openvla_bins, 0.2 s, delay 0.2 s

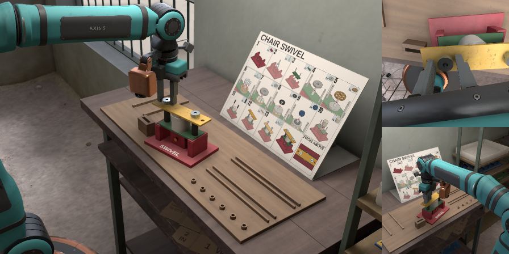R -68 -81 1301, 0 85 52, 84 28 -46, 34. Camera 757, 0 -86 -52

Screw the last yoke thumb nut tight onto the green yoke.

128 128 128 129 56 83 78
